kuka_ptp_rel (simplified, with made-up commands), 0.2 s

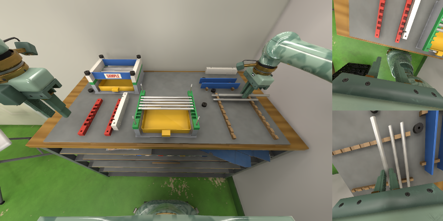R joints 103 53 -92 77 125 -108 -30, 583 -376 99, 1 1 -100, 100 -1 1, 11. L joints 139 71 -105 129 153 -121 99, 375 300 219, 1 0 -100, -1 -100 0, 36. Torso joints 247. Base. Head 0 50. Camera 183 0 456, 64 0 -77, 0 -100 0

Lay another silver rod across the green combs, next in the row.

R: PTP_REL {A1 3.77, A2 0.35, A3 0.00, A4 5.79, A5 1.66, A6 -2.41, A7 6.63}
R: GRIP(7.6)
